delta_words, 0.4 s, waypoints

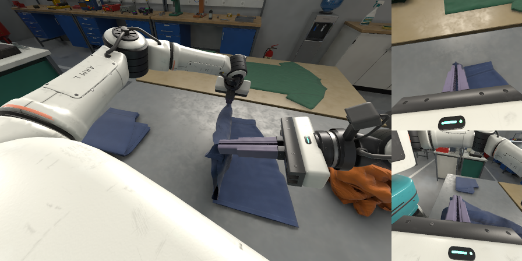R 68 260 175, -88 38 28, 30 0 95, 3. L 169 398 546, 17 84 51, 95 0 -31, 6. Base. Head 31 49. Camera 531, 0 75 66, 100 0 0

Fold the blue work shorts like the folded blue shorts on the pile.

R right 1 up 1 near 1 tipaway 0 close 3 L right 1 tipaway 0 open 1 B500500500
